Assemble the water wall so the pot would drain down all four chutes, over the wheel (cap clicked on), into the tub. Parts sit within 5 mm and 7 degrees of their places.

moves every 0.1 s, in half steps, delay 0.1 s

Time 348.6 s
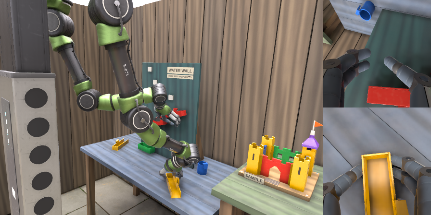C510 R520638504494582557599499511041t500471645i512529647m488529647e480542439 L524572531561574529435525572022t500520646i512481646m488481647e415538502

Rt500497500i500504500m500504500 L497508497494492496500
Rt500493500i500508500m500508500 L493518494486486493500
Rt500484501i500515500m500518500 L490528489475476489500
R500496500t500485501i500514500m500521500 L489538485465466485500
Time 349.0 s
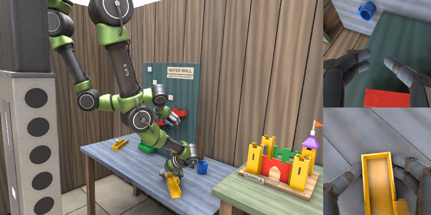C510 R520639504494582557599500511052t500465645i512535647m488534646e480542439 L523574531561573529432530567022t500520646i512481646m488481647e415538502

R500484500m500519499 L488550479456456481500
R501470502502498499500m500508499 L486558475449450480500
R506450504501488493500t500498500m500498500 L486562474444444479500
R517438508504478485500m500494501 L485562472442442480500
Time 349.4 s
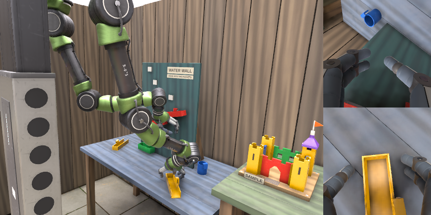C510 R520636504494582557599499512080t500453646i512547647m488553646e479543438 L522583527562574526423553536022t500520646i512481646m488481647e414539503

R533438514505460473500 L485564472441440483500
R545450517506444464500m500497500 L487564473441440483500
R555462519506430460500 L488566475442438485500
R557468518505424458500 L489566476442438485500
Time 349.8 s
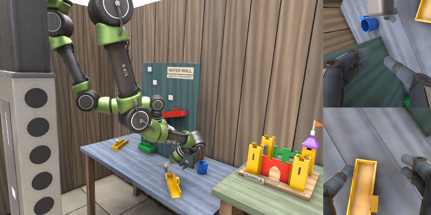C510 R527626506492581558591482537078t500452646i512547647m488547647e479543438 L520595522562576522425565486022t500520646i512481646m488481647e413539505

R555472514502422462500 L489566476441438487500
R552474511500422462500 L490562474440438486500
R553476509499420465500 L491558471440438486500
R552478507498420468500 L490554469441440487500
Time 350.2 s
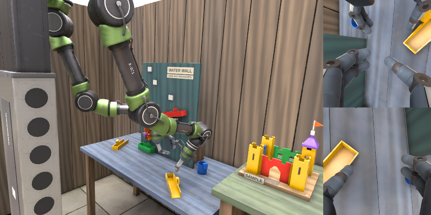C510 R537621509485583554558463573078t500452646i512547647m488547646e487539445 L518607517560578518446556438022t500520646i512481646m488481647e410540506

R554482502497420469500 L490548469441440487500
R555484501496420467500 L489546472440440490500
R558488497496420467500 L490544474443440491500
R560490497495420465500 L491542480446444494500
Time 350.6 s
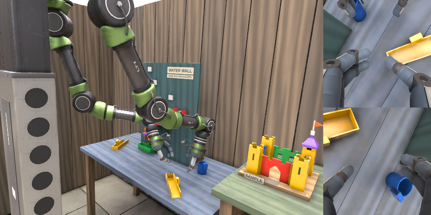C510 R546619509478587543508458590078t500452646i512547647m488547646e494535451 L517616512559580512478530407022t500520646i512481646m488481647e406541507

R560494497496420467500 L491544486454450497500
R559496499496418467500 L494546492463458497500
R560498501497418469500 L498542496475470498500
R559498504497418469500 L502534499486482498500
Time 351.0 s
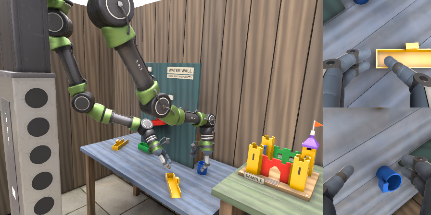C510 R558618508477593529456464582078t500452646i512547647m488547646e497532456 L516624509557582508508504400022t500520646i512481646m488481647e405542507

R557496504497418470500 L502520499
R556494507496418473500
R556494507495418476500 L497500499500500500500
R557494509495418476500
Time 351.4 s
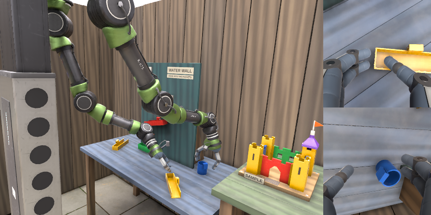C510 R568618509482597517417476550078t500452646i512547647m488547646e499531458 L517628509557582508514500401022t500520646i512481646m488481647e407541508

R555496510494418477500
R554498512493420475500
R549502510492428477500
R540504510493438479500
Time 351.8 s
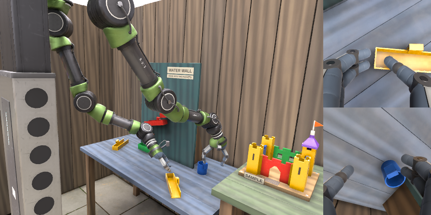C510 R579618510490599505401490504078t500452646i512547647m488547646e502528459 L516628509557582508513500401022t500520646i512481646m488481647e407541508

R534504511496452482500
R524506509498462486500
R513504505498478492500
hold
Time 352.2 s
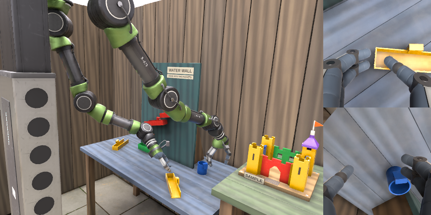C510 R585619512499600500403499475078t500452646i512547647m488547646e505526461 L516628509557582508513500401022t500520646i512481646m488481647e407541508

R497498499499498498500
hold
R497498499
hold
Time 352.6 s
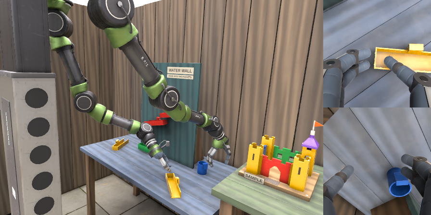C510 R585619512500600500404500472078t500452646i512547647m488547646e506526461 L516628509557582508513500401022t500520646i512481646m488481647e407541508

hold
L503512501
R497496499 L506524504
L511536504
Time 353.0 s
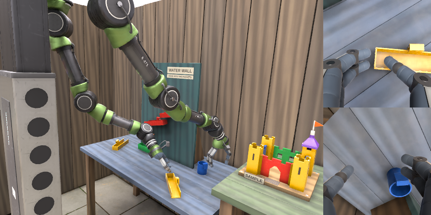C510 R585619512500600500404500473078t500452646i512547647m488547646e506525461 L517629509557582508513500401022t500520646i512481646m488481647e408541508

L510542502
L512538501
L507530501
L503516501
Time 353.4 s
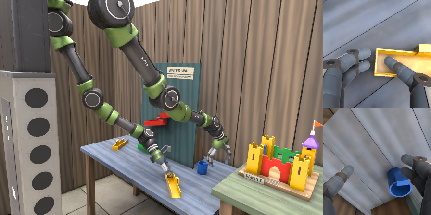C510 R586619512500600500404500473078t500452646i512547647m488547646e506525461 L519636510557582508513500401022t500520646i512481646m488481647e417537510

hold
hold
L497498499
hold
hold
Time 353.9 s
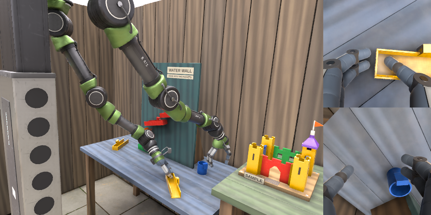C510 R585619512500600500404500473078t500452646i512547647m488547646e506526461 L519638510557582508513500401022t500520646i512481646m488481647e421535511

Lt500495500i500504500m500504500
Lt500494500m500505500
Lt500494500i500505500m500505500
Lt500494500i500505500m500505500
Lt500494500i500505500m500505500
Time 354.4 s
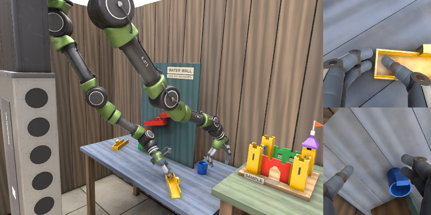C510 R585619512500600500404500473078t500452646i512547647m488547646e506525461 L520638510557582508513500401012t500515646i512485646m488485647e421535511

Lt500494500i500505500m500505500
Lt500494500i500505500m500505500
Li500505500m500505500
Lt500498499i500501499m500501499
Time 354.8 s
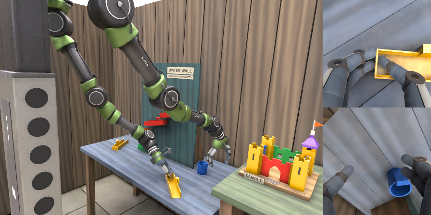C510 R585619512500600500404500473078t500452646i512547647m488547646e506525461 L520638510557582508513500401000t500508646i512491647m488490647e421535511

Lt500487492i500509495m500510495
Lt500476484i500518490m500519490
Lt500470479i500525487m500525486
L498496501i500524487
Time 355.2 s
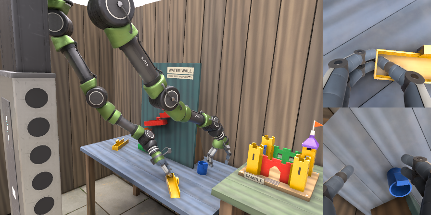C510 R585619512500600500404500473078t500452646i512547647m488547646e506525461 L519638510557582508513500401000t500506644i512492646m488491646e421535511

L500490500t500472481
L500480500
L501466502
L499450507
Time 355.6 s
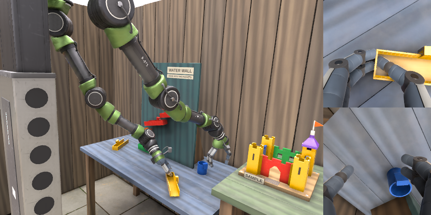C510 R586619512500600500404500473078t500452646i512547647m488547646e506525461 L520636510557582508513500401000t500505644i512492646m488492646e420536510

L495430518499496498500
L492412535499490498500
L484398551499486498500
L477388564499482498500
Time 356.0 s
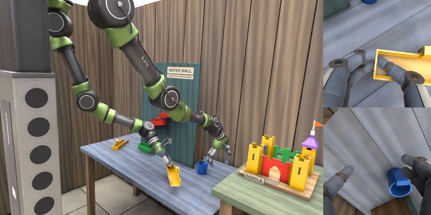C510 R585619512500600500404500473078t500452646i512547647m488547646e506526461 L519624514557582509517500401000t500505644i512492646m488492646e410540509

L469382572502480499500
L466376573503480501500
L464372574505478502500
L461368573509478505500
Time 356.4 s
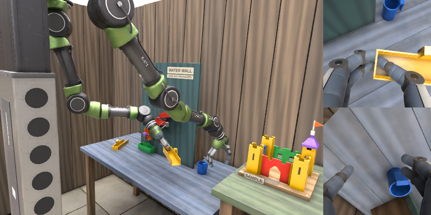C510 R585619512500600500404500473078t500452646i512547647m488547646e506525461 L514603527555582516528500404000t500505644i512492646m488492646e398543508

L462366570511478506500
L465364571512478508500
L465366571512478508500
L465366576510476507500
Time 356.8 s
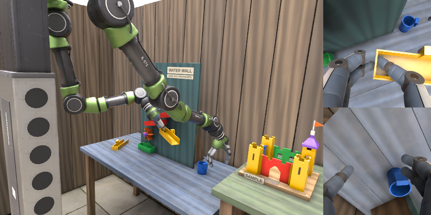C510 R585619512500600500404500473078t500452646i512547647m488547646e506525461 L508580540549582528540507409000t500505644i512492646m488492646e393544508

L465366576509476505500t500473482m500525486
L465366576508474503500
L466366575508474503500
L466368575509474505500
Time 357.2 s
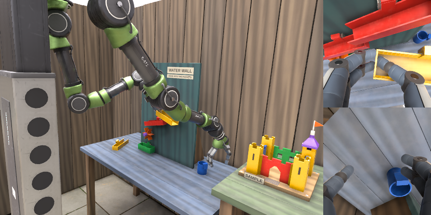C510 R585619512500600500404500473078t500452646i512547647m488547646e506525461 L502556554542582540553513416000t500505644i512492646m488492646e397543511

L467372572510474507500
L470380569510476507500
L474394563510478507500
L482412557507480506500
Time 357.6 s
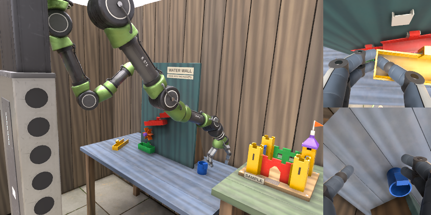C510 R585619512500600500404500473078t500452646i512547647m488547646e506525461 L496534567533580550564520426000t500505644i512492646m488492646e406540517

L495440551506484504500
L504464542503490503500
L506482528
L503492512501498502500
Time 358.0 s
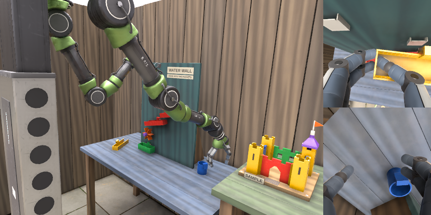C510 R585619512500600500404500473078t500452646i512547647m488547646e506526461 L496524576526580555570523433000t500505644i512492646m488492646e415536524

L499496503
hold
hold
L509506509503494501500
L519512518503492503500
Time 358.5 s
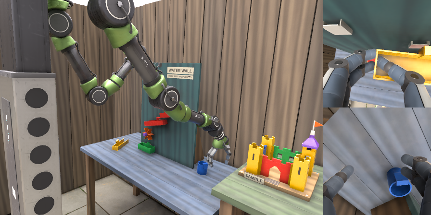C510 R585619512500600500404500473078t500452646i512547647m488547646e506526461 L496524577525580555570524433000t500505644i512492646m488492646e416535525

L522514519503492503500
L516512517
L509512509
L503514505t500473483m500526485
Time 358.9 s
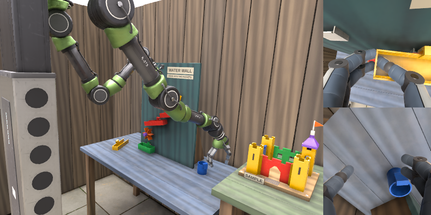C510 R585620512500600500404500473078t500452646i512547647m488547646e506526461 L499526580521579558573527437000t500505644i512492646m488492646e418534525

L499518503
L498522501
L498528501
L497530499503500501500
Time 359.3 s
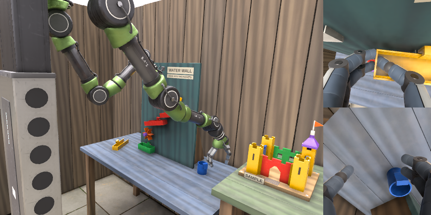C510 R585619512500600500404500473078t500452646i512547647m488547646e506526461 L500529581521579558573527437000t500505644i512492646m488492646e417534525

L497528499503500503500
L499520498503500503500
L497512499
hold
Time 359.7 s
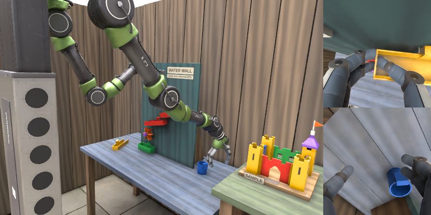C510 R585619512500600500404500473078t500452646i512547647m488547646e506526461 L500534581520578559572529437000t500505644i512492646m488492646e415536523

hold
hold
L498500501t500479489i500519491m500520490
Lt500493496i500507497m500507497
Lt500501500i500499500m500499500
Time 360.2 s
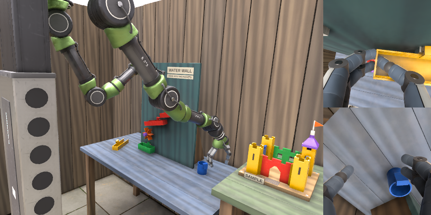C510 R585619512500600500404500473078t500452646i512547647m488547646e506526461 L500535581520578559572529437000t500506644i512492646m488492646e415536523

Lt500502500i500498500m500498500
L497498499t500502500i500497500m500497500
L497494497t500503500i500496500m500496500
L493480490t500512500i500491500m500491500
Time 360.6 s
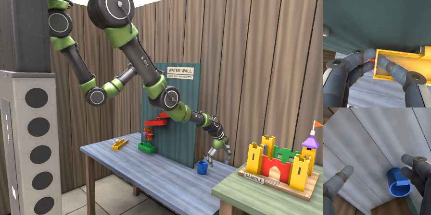C510 R585619512500600500404500473078t500452646i512547647m488547646e506526461 L500535581520578559572529437002t500509645i512489646m488489646e415536523

L487464482503504501500t500511500i500493500m500493500
L472454478511514506500
L459452482523526511500
L446466492536540516500
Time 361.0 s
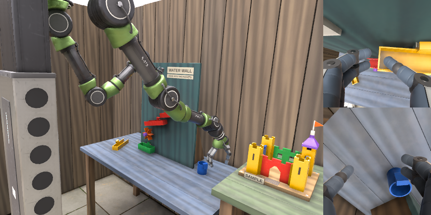C510 R585619512500600500404500473078t500452646i512547647m488547646e506526461 L498529578522576561569533435021t500520645i512482646m488482646e415536523

L442482503545550521500t500500501i500499501
L440498508548558524500
L445508510547562527500
L451518507546564532500
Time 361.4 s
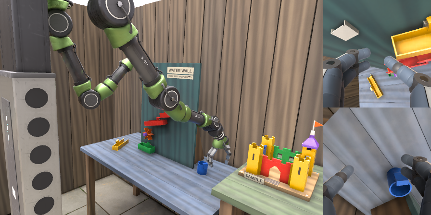C510 R585619512500600500404500473078t500452646i512547647m488547646e506526461 L488526579534561571542558430022t500520646i512481647m488481646e408539519

L455526503544564533500
L457536502541564536500
L459546501540564539500
L460558503537564542500
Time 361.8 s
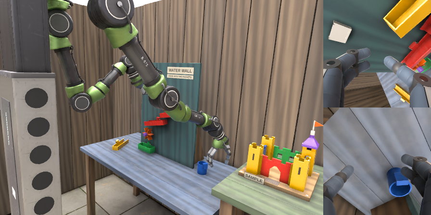C510 R585619512500600500404500473078t500452646i512547647m488547646e506525461 L481531580551551569501580440022t500520646i512481647m488481646e398543514

L460570505533564547500
L459584512530562550500
L458596515527560554500
L456604518524558557500
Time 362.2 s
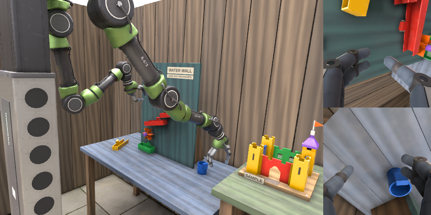C510 R585619512500600500404500473078t500452646i512547647m488547646e506525461 L474544581561554558459584465022t500520646i512481647m488481646e390544510

L454610519521556559500
L450610521517556560500
L449608519515558561500
L449600519512560560500
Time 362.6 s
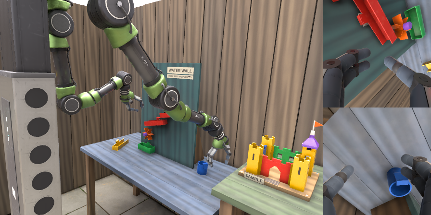C510 R585619512500600500404500473078t500452646i512547647m488547646e506525461 L466564585557569544425566496022t500520646i512481647m488481646e386545508

L448592517512562559500
L450582516511564557500
L452576516509564558500
L454568515506566557500
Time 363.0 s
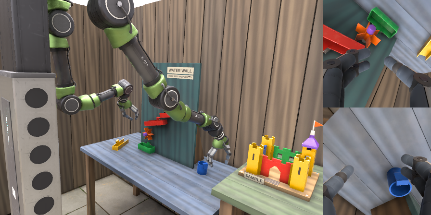C510 R585619512500600500404500473078t500452646i512547647m488547646e506525461 L457581588544584530412535532022t500520646i512481647m488481646e385545508

L457564516504566557500
L458562515502566556500
L458562515500566557500
L458562515497566556500
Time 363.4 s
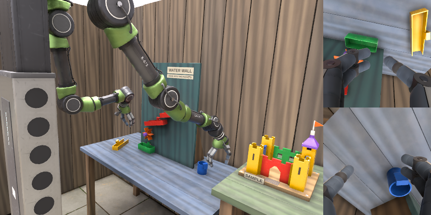C510 R585619512500600500404500473078t500452646i512547647m488547646e506525461 L449593591522596518426505567022t500520646i512481647m488481646e387545509

L458562515495566555500
L460564514491566557500
L458566515489564558500
L459566517487564559500
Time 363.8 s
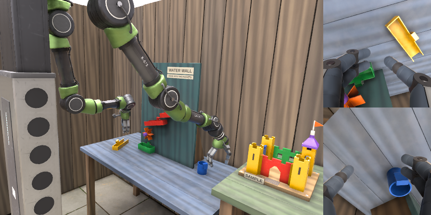C510 R585619512500600500404500473078t500452646i512547647m488547646e506525461 L441605593494599511460487591022t500520646i512481647m488481646e389544511

L459564517487562557500
L458564515486560555500
L460562514485556553500
L464560512486550546500
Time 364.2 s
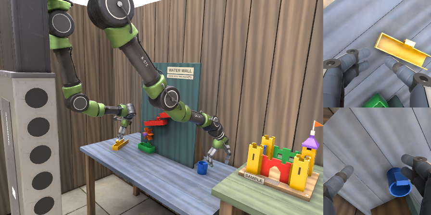C510 R585619512500600500404500473078t500452646i512547647m488547646e506525461 L434616597463592511501489599022t500520646i512481647m488481646e393544515

L468554512489540538500
L473548508492528526500
L480540505494518516500
L487526500496510506500
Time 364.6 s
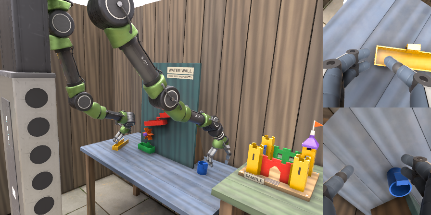C510 R585619512500600500404500473078t500452646i512547647m488547646e506526461 L428626599446583516526498597022t500520646i512481647m488481646e397542519

L493512499
hold
L497500499500500500500
hold
hold
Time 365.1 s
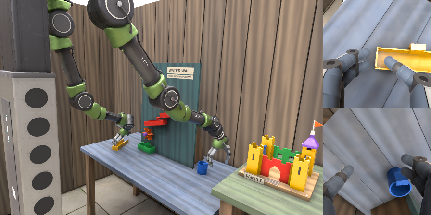C510 R585619512500600500404500473078t500452646i512547647m488547646e506526461 L427628599445582516529500596022t500520646i512481647m488481646e397542520

hold
hold
L502498499
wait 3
L496510500
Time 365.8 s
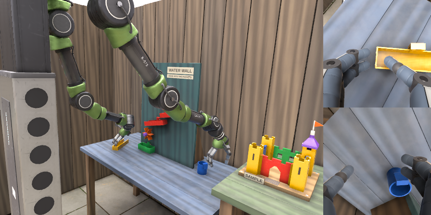C510 R585619512500600500404500473078t500452646i512547647m488547646e506525461 L427628599445582516528500596022t500520646i512481647m488481646e398542520

L492522502
L486534502
L486540502
L486538502
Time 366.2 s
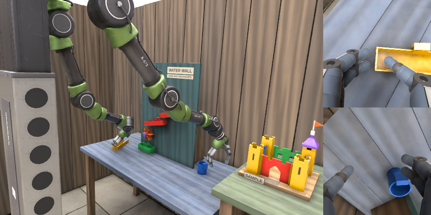C510 R585619512500600500404500473078t500452646i512547647m488547646e506525461 L426633599445582516528500596022t500520646i512481647m488481646e399541521

L490530502
L494518501
hold
hold
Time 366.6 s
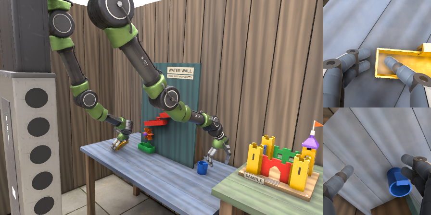C510 R585619512500600500404500473078t500452646i512547647m488547646e506525461 L424638600445582516528500596022t500520646i512481647m488481646e401540524

hold
Lt500495500i500505500m500504501
Lt500494500i500506500m500504501
Lt500494500i500506500m500505500
Lt500494500i500506500m500506500
